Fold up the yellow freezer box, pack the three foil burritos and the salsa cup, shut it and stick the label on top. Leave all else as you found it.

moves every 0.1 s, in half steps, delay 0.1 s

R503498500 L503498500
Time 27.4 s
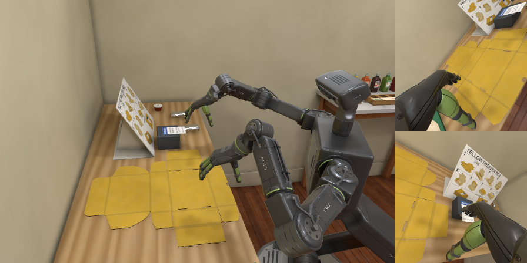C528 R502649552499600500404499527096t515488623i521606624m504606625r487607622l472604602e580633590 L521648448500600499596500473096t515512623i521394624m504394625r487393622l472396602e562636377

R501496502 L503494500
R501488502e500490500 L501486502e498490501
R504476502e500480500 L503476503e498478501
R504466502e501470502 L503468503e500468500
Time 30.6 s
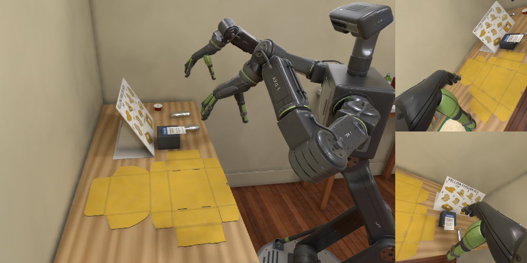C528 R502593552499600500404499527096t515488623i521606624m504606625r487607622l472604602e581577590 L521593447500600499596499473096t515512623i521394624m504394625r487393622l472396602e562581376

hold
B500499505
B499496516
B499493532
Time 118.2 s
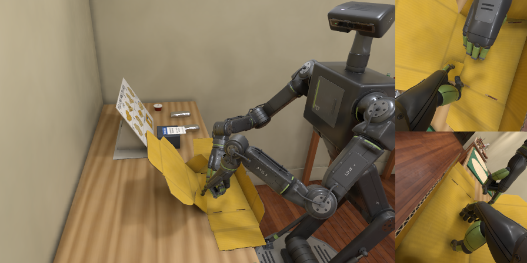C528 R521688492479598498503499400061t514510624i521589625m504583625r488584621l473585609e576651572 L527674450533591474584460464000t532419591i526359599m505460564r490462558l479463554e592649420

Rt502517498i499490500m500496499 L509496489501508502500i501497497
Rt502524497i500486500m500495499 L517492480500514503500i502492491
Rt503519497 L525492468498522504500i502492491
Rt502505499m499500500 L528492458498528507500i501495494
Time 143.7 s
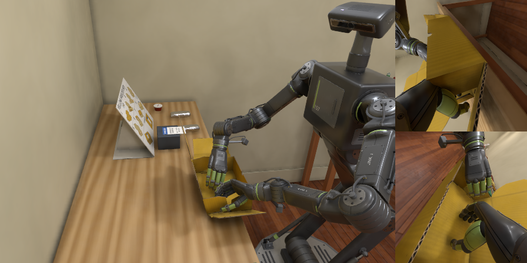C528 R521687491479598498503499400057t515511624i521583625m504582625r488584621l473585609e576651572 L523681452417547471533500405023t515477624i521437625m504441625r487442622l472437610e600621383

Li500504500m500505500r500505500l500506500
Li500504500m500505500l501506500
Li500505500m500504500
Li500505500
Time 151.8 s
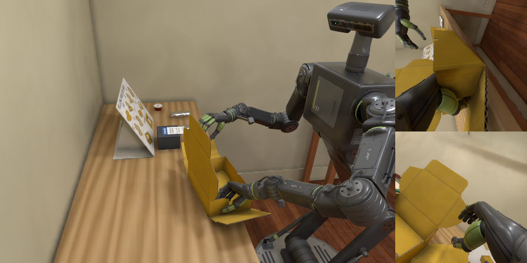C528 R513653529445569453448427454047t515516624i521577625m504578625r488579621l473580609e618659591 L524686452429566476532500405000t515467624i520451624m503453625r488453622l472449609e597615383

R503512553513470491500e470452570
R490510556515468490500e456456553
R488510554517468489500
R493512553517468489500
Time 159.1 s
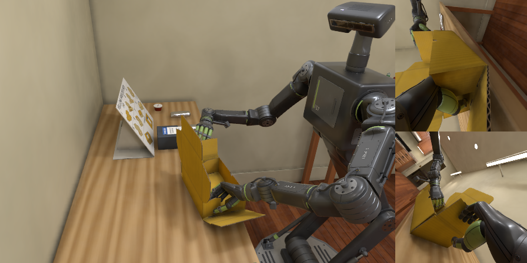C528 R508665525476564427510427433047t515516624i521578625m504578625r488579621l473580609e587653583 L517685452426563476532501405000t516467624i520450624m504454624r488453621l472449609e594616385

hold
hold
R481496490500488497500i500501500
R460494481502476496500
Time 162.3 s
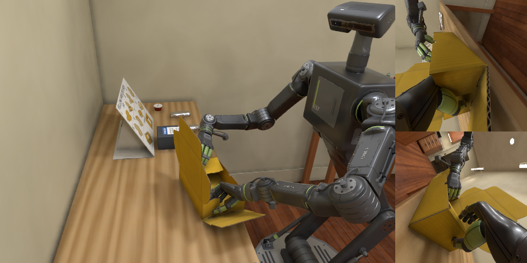C528 R504674505461574445527452416045t515517624i521578626m504576625r488577621l473579609e582654576 L517685451427563475533500405000t515467624i521450625m505454625r488453621l472449609e594616385

R486516499520494499500t500505500m500495500r500496500l500496500
R483516496520492499500t500504500i500500501m499500500r500496500l500496500
R487516498521494498500t500504500r500496500l500495500
R492516499523496496500t500500499i500499500m500499500r500498500l500498500
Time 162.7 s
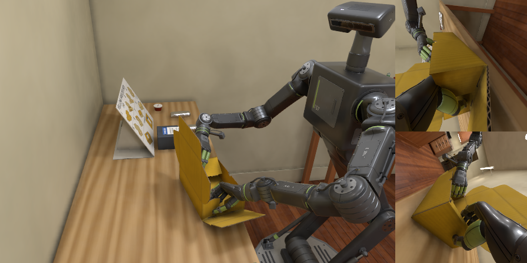C528 R501678504464581454531464412041t515522625i521580626m504575625r488571621l472573609e576650574 L517685451427563475533500405000t515467624i521450625m505454625r488453621l472449609e594616385

R494516502523498496500t500505499i500494499m501496499
R497514503523498496500t500505499i500495499m501497499
R497512503522498495500m500497500
R496512501520498493500t501505499i500497500m500497500r500499500l500499500
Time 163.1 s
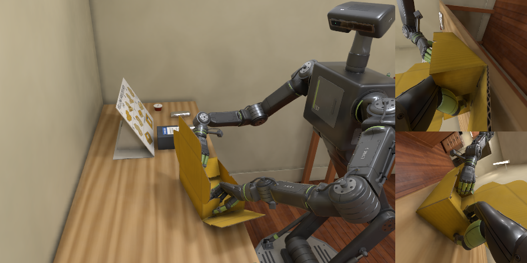C528 R500681504467589467533478408034t515526624i521576625m504573625r488571621l472573609e572647573 L517685451427563475532500405000t515467624i521450625m505454625r488453621l472449609e594616385

R496512501519498492500t501505499i500496500m500496500
R496510501519498492500t501506499i500496500m500495499r500498500l500498500 Lt501496499
R496512498525498489500t500506499i500496499m500495499r500497500l500498500
R496514495531498487500t500507499i500496499m500495499l500498500
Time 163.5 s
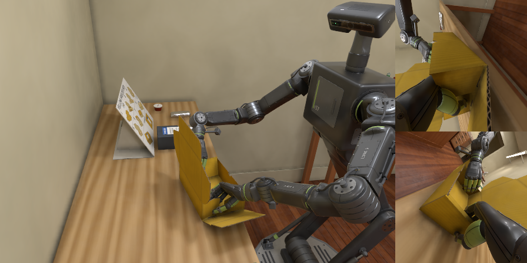C528 R499684505474595482533491406026t515530623i521572625m504570624r488569621l472571609e566643569 L517685451427563475532500405000t515468624i521450625m505454625r488453621l472449609e594616385

R495514494531498484500t500508498i500496499m500495499l500498500
R493512495524500482500t501508498i500496500r500498500l500498500
R496506498515502487500t501509498i500496500m500496500l500498500
R500500500t501510498i500496500m500496500r500498500
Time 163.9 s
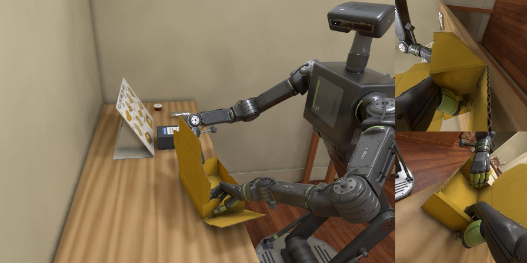C528 R498686505484599499533504406020t515533622i521568624m504567624r488567621l472569609e560637563 L516685451427563475532500405000t515468624i521450625m505454625r488453621l472449609e594616385

R501500502t501511497i500496499m500496499r500498500l500498500
Rt501512497i500495499m500495499r500497500l500497500
Rt501512496i500495499m500495499
Rt501513496i500495499m500495499l500498500
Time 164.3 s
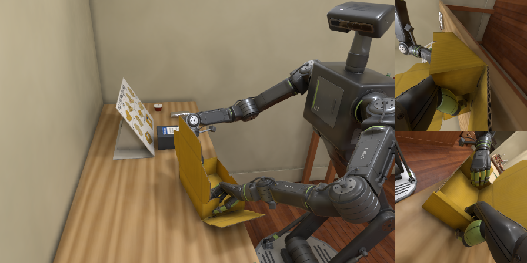C528 R498687506485599501533506406011t515537622i521563624m504563624r488564621l472566609e559636562 L516685451427563475532500405000t515468624i521450625m505454625r488453621l472449609e594616385

R503498495t502514495i500495499m500495499r500498500l500498500
Rt502515495i500495499m501495499
Rt502516494m501495499r500498500l500498500
Rt502517494i499495499m500495499r500498500l501498500
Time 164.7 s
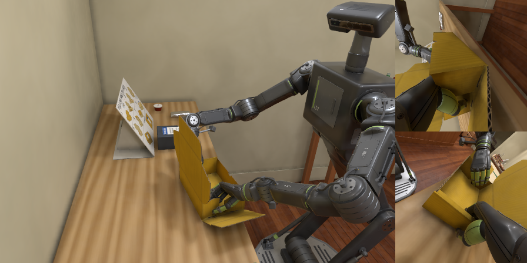C528 R498687506485599501533506406006t515539622i521559623m505560624r488562621l472563609e559636562 L516685451427563475532500405000t515468624i521450625m505454625r488453621l472449609e594616385

Rt502518493i499495499m500495499r500497500l501498500
R504498492493498498500t502520492i500494498m500494498l500498500
R503496495483498496500t503522491i500492497m500493497r500497500l500498500
R503494497476500494500t503523490m500492497r500497499l500498500
R502494499474500491500t503524490i499491497r500496498l500498500
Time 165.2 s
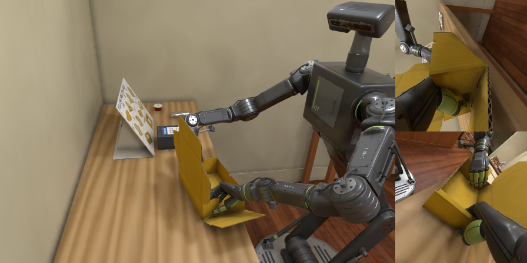C528 R498686506487599494534499406004t515540622i521559623m504559624r488561622l472561609e559636562 L516685451427563475532500405000t515468624i521450625m505454625r488453621l472449609e594616385

R502494499474500491500t504524489i500490497m501491497r500495498l500497499
R500492497472502492500t504525488i500490496m501491496
R502492499472502492500l501496499
R502490499472502492500
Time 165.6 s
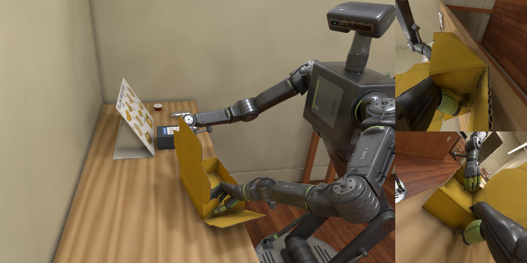C528 R498686506495597476533479408004t515539623i521558624m504559625r487560622l472563610e559636561 L516685451427563475532500405000t515468624i521450625m505454625r488453621l472449609e594616385

R497490497480502496500i499492497
R499494496497504503500t504528487i499494498m500494497l500496499
R499496493511504507500
R502496493516504507500t504529486i500493497
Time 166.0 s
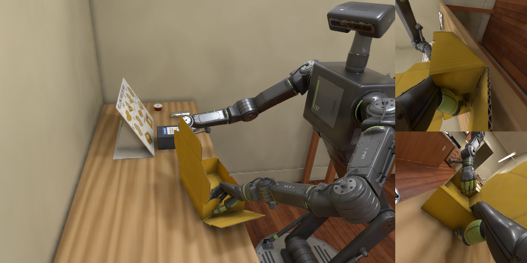C528 R498686506496596472534475409005t515538623i521557623m504557624r487559621l473563609e559636561 L516685451427563475532500405000t515468624i521450625m505454625r488453621l472449609e594616385

R502498493518504509500t504528487
R504498492521504509500l500498500
R504500492522502507500
R504502492522500507500
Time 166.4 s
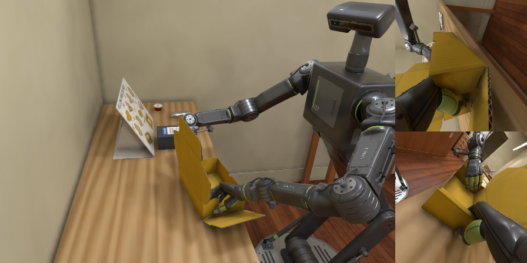C528 R498686506489599490534494406004t515539623i521557623m504558624r487559621l472561609e559636562 L516685451427563475532500405000t515468624i521450625m505454625r488453621l472449609e594616385

R504502492518502509500l500498500
Lm500501500
R502502496501500502500
hold
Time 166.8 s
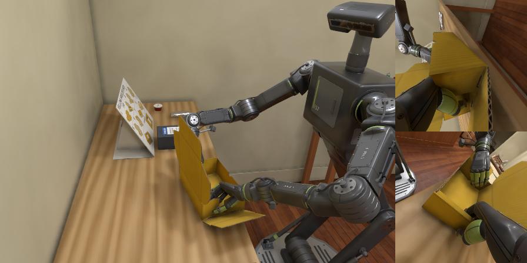C528 R498686505485599500534506406004t515538623i521557623m504557624r487558621l473559609e559636562 L516685451427563475532500405000t515468624i521450625m504454625r488453621l472449609e594616385

hold
R504502499493500514500t503524489i499495499
R507502499488500529500t502518493i500499500m500496499r500499500
R508502501486500533500t501513495i500501500m500498499
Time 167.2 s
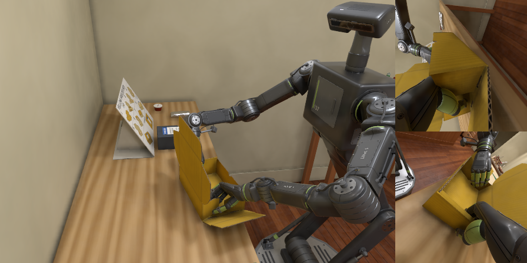C528 R498686505475597496533505406005t515538623i521557623m504558624r487559621l473559609e563640566 L516685451427563475532500405000t515468624i521450625m504454625r488453621l472449609e594616385

R508500501484498534500t501509497i500502501m500498499
R507500499486498536500t501507498i500502501m500498499e542530543 Lt501495499
R507498499486498536500t501505499i500502501r501499499
R506498500486498536500t500504499i500501500m500498499
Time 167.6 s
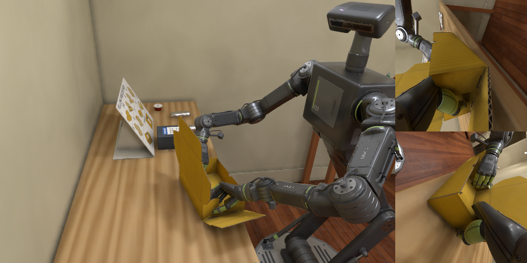C528 R498686505451586486534504406007t515537624i521560624m504559625r487559621l472559609e572646575 L516685451427563475532500405000t515468624i521450625m504454625r488453621l472449609e594616385

R506498500487500534500t500504499m500499500
R506500500491500529500m500498500r500501500
R504504502491498523500t499503499
R505514503495498515500t498504499
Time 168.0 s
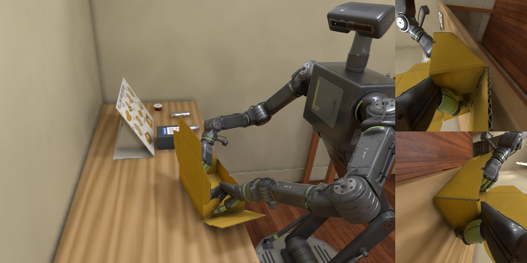C528 R498685505434572480533504406010t516535624i521561624m504559625r488559621l473559609e580651580 L516685451427563475533500405000t515468624i521450625m504454625r488453621l472449609e594616385

R504522505496498508500
R504524505t498507498
Rt500508498r500501500 Lt501496499
hold
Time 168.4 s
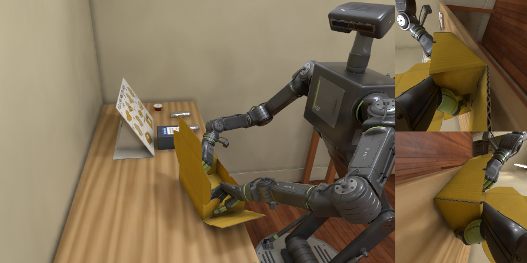C528 R498685504433572480533504406011t516534625i521561624m504559625r488560621l473559609e580651580 L517685451427563475533500405000t516467624i521450625m504454625r488453621l472449609e594616385

R502522506498498507500t500507498
hold
hold
R502528506t500505498m500498499
R502532506t500502500m500499500 Lm500501499
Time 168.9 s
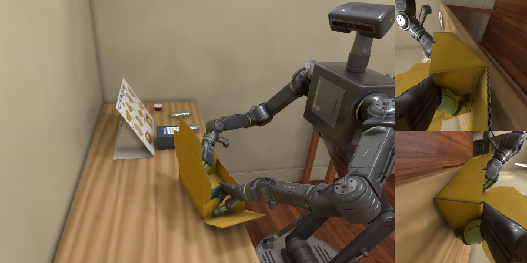C528 R498685504433571480532504405011t516534624i521561624m503559625r488561621l473559609e580651580 L517685451427563475533500405000t516468624i521450625m504454625r488453621l472449609e594616385

Rt500499500i500501500m500501500r500501500l500501500
R504532507t500497500i500504500m500504500r500504500l500504500
Rt500495500i500506500m500506500r500506500l500506500
R504528507t500485500i500514501m500513500r500510500l498516500
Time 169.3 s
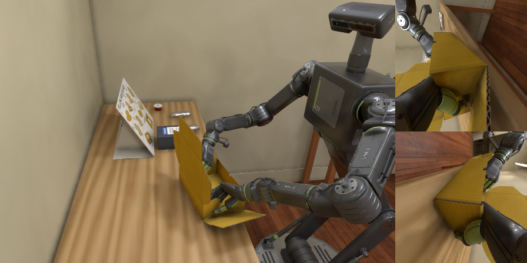C528 R499686504433572481532504405018t515531625i521564624m503563625r488564621l473562609e580651579 L517685451427563475533500405000t516467624i521450625m504454625r488453621l472449609e594616385

R502512509497496505500t500484499i500509501m500512500r500510500l499514500
R502492509497496503500t500486499l500510500
R505472509497498497500t500495499
R509458508500498487500t500502500l501501500
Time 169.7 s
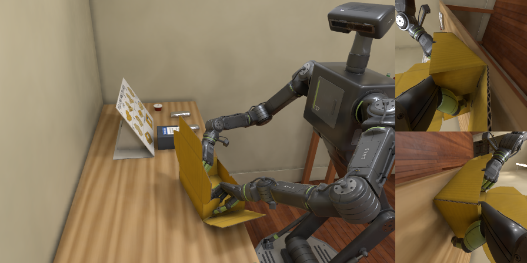C528 R499683505436574480533504406045t515515624i521575625m503574625r488574621l472576609e579650581 L517686451427563475532500405000t516468624i521450625m504454625r488453621l472449609e594616385

R515452505503498476500t500504501i500499500m501500500
R516450507505500469500
R512446505508502467500t500502500
R508442504510500465500 Lt500496499
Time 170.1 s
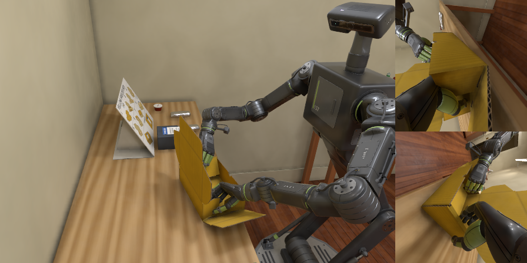C528 R503673507453587484533501406041t516519625i521575626m504574626r488574621l473577609e572644581 L517685451427563475532500405000t516468624i521450625m504454625r488453621l472449609e594616385

R506438500511500464500
R504440502511500467500
R501460502507500481500
R500486500502500493500
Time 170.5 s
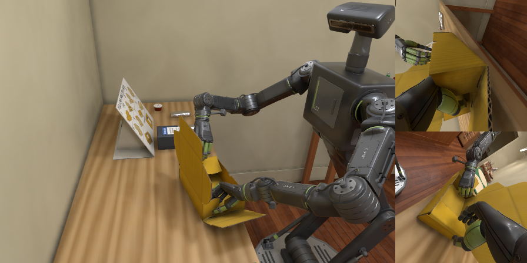C528 R504662507473596491534500406040t516519624i521574625m504574626r488574621l473577609e562635576 L517685451427563475532500405000t516467624i521450625m504454625r488453621l472449609e594616385

R503498500
hold
R500500500498500501500t499497500i500504500m500503500r500504501l500504500
R499508498485502504500
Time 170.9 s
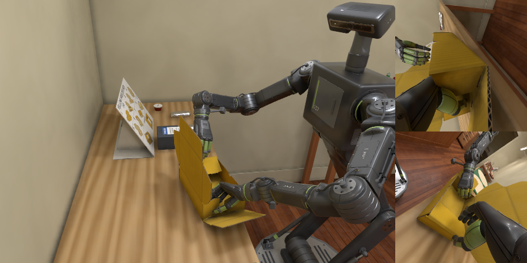C528 R504662507474596490534500406041t515519624i521575625m504575626r488575621l473577609e562636576 L517685451427563475532500405000t516467624i521450625m504454625r488453621l472449609e594616385

R497514497472504510500
R496516498468504512500
R495516497467504510500t500499500
R496518495467504510500
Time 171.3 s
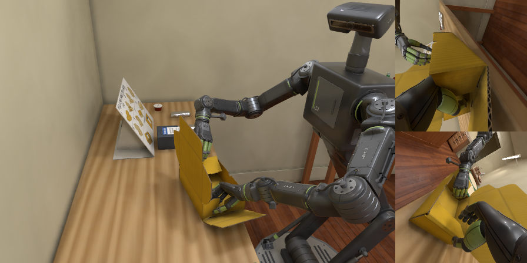C528 R503665506467589470532480407046t515516624i521578625m504577626r488578622l473580609e570643579 L517685451427563475532500405000t516467624i521450625m504454625r488453621l472449609e594616385

R496518495468504512500
R497522497471504509500
R499528498473504505500
R500534497475502498500
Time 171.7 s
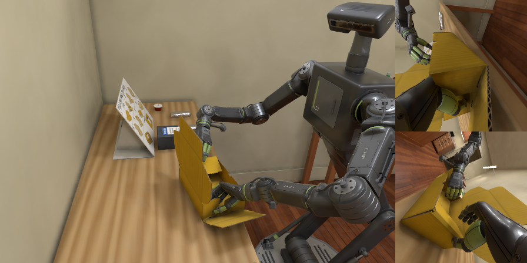C528 R502670504461578451531461413047t515516624i521578625m504577626r488578622l473580609e578650578 L517685451427563475532500405000t516467624i521450625m504454625r488453621l472449609e594616385

R502536496478500495500
R502522496
R503506497
R502498499500500500500
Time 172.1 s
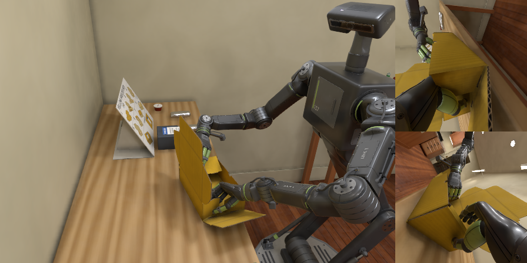C528 R502675504462573443530452418048t514515624i521578625m504577626r488578622l473580609e580653575 L517685451427563475532500405000t516467624i521450625m504454625r488453621l472449609e594616385

Rt501502500 Li500503499
Rt501501500i500495500m500495500r500495500l500495500
R499504498508498501500
R497510500516496500500i500495500m500495500r500494500l500495500
R497512500520498499500i500499500m500494500r500494500l500495500
R496514501521498500500r500494500l500495500
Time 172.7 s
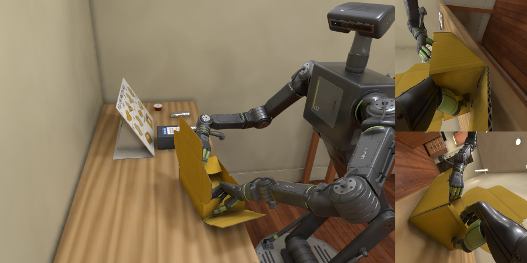C528 R502676504464578448531458415043t515515624i521573626m504572626r488572622l473575609e577651575 L517685451427563475532500405000t516468624i521450625m504454625r488453621l472449609e594616385

R496512501520496499500i500501500m500494500r500494500l500495500
R497512500520498496500t500506499i500496499m500498499l500495500
R499514498520498496500t501519497i500490498m500495498
R499514498520496496500t502530492i500484496m500493497
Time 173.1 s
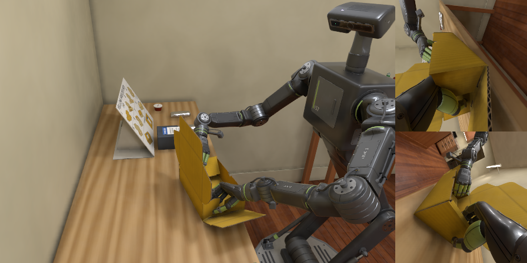C528 R501679504465585461532471410036t515519624i521572625m504568625r488566622l473568609e573648574 L517685451427563475533500405000t516468624i521450625m504454625r488453621l472449609e594616385

R497512500522496495500t503529491i500485496m500492497
R499510496520498493500t503525491i499486496m500490497r500498500l500498500
R501508489519498492500t503519493i499489497m500491498r500495500l500495500
R502508487519496492500t503515495i500491498m500491498r500494500l500494500
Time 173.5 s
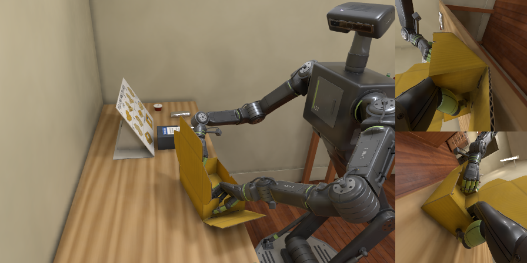C528 R499682505470592474533485407005t515539619i520557622m504559622r488564622l473566609e568644572 L516686451427563475532500405001t515468624i521450625m504454625r488453621l472449609e594616385

R500514487524496488500t503516495i500491498m500491499r500494500l500494500
R497522487530498483500t504518493i500490497r500495499l500495500
R495524488529500481500t504521492i499490497m501491498r500495499l500496500 Lt500495499i500502499
R496522493523500483500t504522491r500495498l500497500
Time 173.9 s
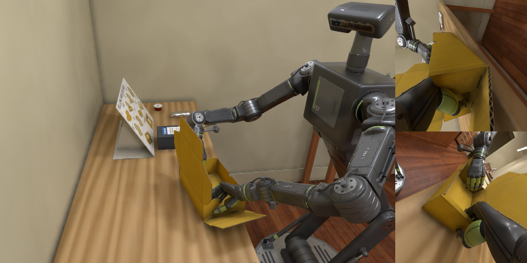C528 R499684505477597490534498406004t515537621i521555622m504556623r488558622l473560609e563639567 L517685451427563475533500405001t515468624i521451625m504454625r488453621l472449609e594616385

R499520496512500490500t503523491i499490497m501493498
R500518500t503524490i500490496r500496498
hold
hold
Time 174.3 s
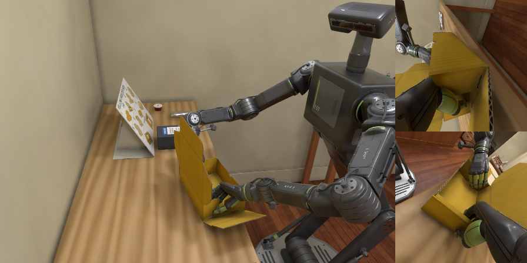C528 R499684504485599500534505406004t516536622i521554623m505555624r487556621l473557609e558635562 L517685451427563475533500405001t515468624i521450625m504454625r488453621l472449609e594616385

hold
R503518500495500512500t502520492i500493497m500495498r501498499
R504518502491500526500t502517494i500494498m500496499
R507518502487500532500t501515495i500496499r500499500
R507516502486498533500t501513496m500497499
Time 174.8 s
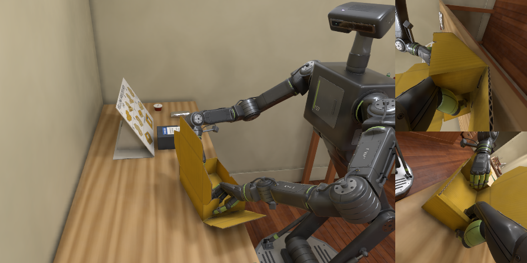C528 R499684504475597496534505406004t516536622i521554623m505555624r488556621l473557609e562639567 L517685451427563475533500405001t515468624i521450625m504454625r488453621l472449609e594616385

R506512500486498533500i499496499
R506510500487498532500t502511497
R506508500486498533500
R506506500486498533500t502510497i500496499m500497499
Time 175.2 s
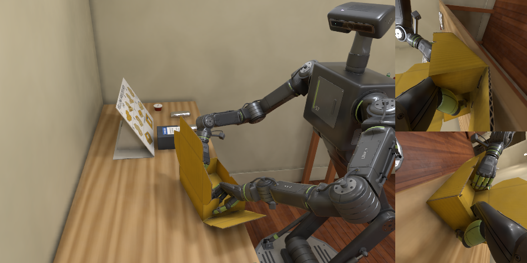C528 R499686504450585486534504406005t515535622i520555624m505556624r487556621l473557609e574647577 L516685451427563475533500405001t515468624i521450625m504454625r488453621l472449609e594616385

R506506500489500530500t502513496i500494498m500495498l500497500
R506508500491500523500
R503514500493498516500
R504520502495498512500m500496499
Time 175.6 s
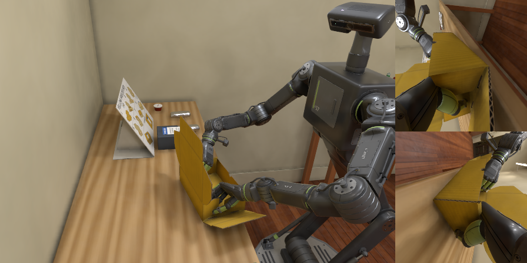C528 R499685504435573480533504406005t517534623i521554624m505555624r487555621l473554609e580651580 L517685451427563475533500405001t515468624i521450625m504454625r488453621l472449609e594616385

R504522502i500496499m500496499
hold
hold
hold
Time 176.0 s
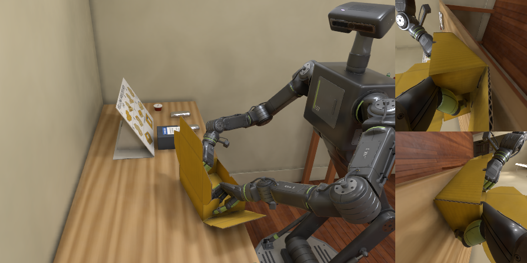C528 R499685504434572481533504406005t517534623i521554624m504554625r487555621l473554609e580651580 L517685451427563475533500405001t515468624i521450625m504454625r488453621l472449609e594616385

R503524503t500513496
R503528503
R503530503
R503532503
hold
